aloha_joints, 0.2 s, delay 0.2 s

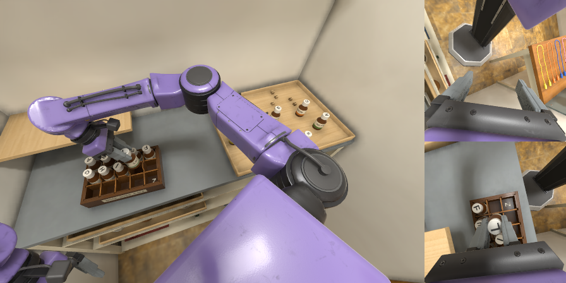R joints 96 9 83 72 -30 -136 53, 503 -43 162, -18 -31 -93, -87 49 0, 28. L joints 167 0 10 139 22 -68 66, 239 201 165, -50 1 -86, -54 78 32, 94. Torso joints 735. Base. Head -44 55. Camera 102 -48 640, 41 -40 -82, -69 -72 0
[2.915, 0.002, 0.177, 2.425, 0.378, -1.190, 1.153, 1.00, 1.677, 0.153, 1.443, 1.256, -0.530, -2.376, 0.924, 0.30, 0.735, 0.000, 0.000, 0.000, -0.768, 0.963]

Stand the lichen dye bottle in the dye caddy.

[2.914, 0.003, 0.175, 2.425, 0.378, -1.190, 1.152, 1.00, 1.651, 0.144, 1.446, 1.246, -0.575, -2.351, 0.899, 0.19, 0.735, 0.000, 0.000, 0.000, -0.767, 0.963]
